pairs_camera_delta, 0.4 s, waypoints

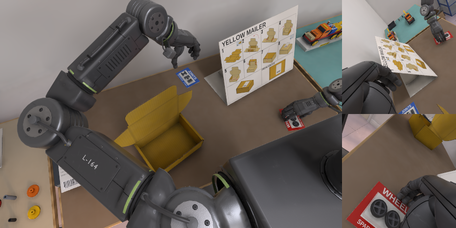R 543 18 852, 3 46 89, -99 14 -4, 61, tips 13 3 105, 18 76 105, 4 76 105, -10 76 102, -23 78 91. L 43 -163 585, 4 47 88, -84 49 -22, 56, tips 13 -5 104, 18 -73 105, 3 -74 105, -11 -74 102, -23 -76 91. Base. Camera 793, -3 -46 -89

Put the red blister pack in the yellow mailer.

R: position x=+1 y=+1 z=+0 rotation rx=+0.1 ry=+0.1 rz=+0.0 grip=-10 thumb thumb_x=+0 thumb_y=+4 thumb_z=+0 index index_x=+0 index_y=-8 index_z=+0 middle middle_x=+0 middle_y=-6 middle_z=+0 ring ring_x=+0 ring_y=-6 ring_z=+0 little little_x=+0 little_y=-6 little_z=+1 | L: position x=+0 y=+0 z=+0 grip=-1 thumb thumb_x=+1 thumb_y=+0 thumb_z=+0 little little_x=+0 little_y=+0 little_z=+0 | base forward=+0 left=+0 turn_left=+0.0
